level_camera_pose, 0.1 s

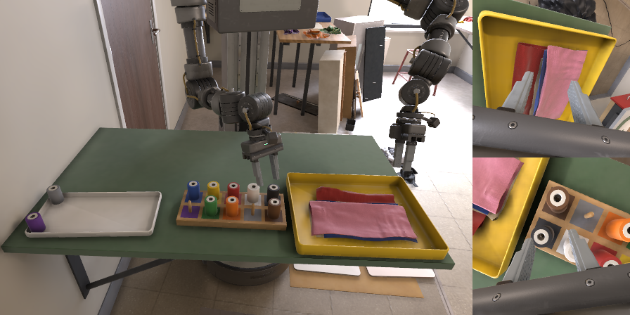R 99 554 725, 20 93 -31, -84 0 -54, 47. L 494 526 759, -8 90 -44, -4 -44 -90, 50. Base. Camera 664, 1 55 83, 100 -1 0
R525639431520593469416500446047 L623631440492590456496456410050 B500500500

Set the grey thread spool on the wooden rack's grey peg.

R513638431515593466409500459047
